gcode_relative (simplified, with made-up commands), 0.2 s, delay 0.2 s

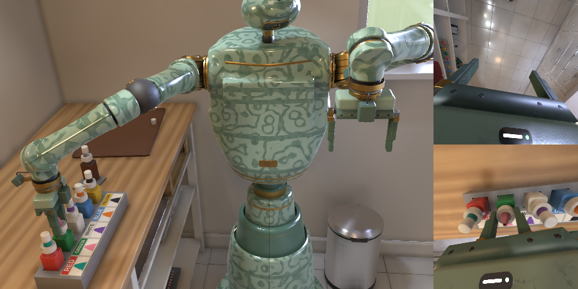R 542 -532 998, 1 0 -100, -99 -11 -1, 35. L 534 207 1240, 0 0 -100, 0 100 0, 110. Base. Camera 1427 38 1746, -86 -14 -49, -12 99 -6

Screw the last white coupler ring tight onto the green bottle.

T1 G91 G1 X0.2 Y-0.4 Z-0.2 A0.3 B0.2 C-23.8 S29.3
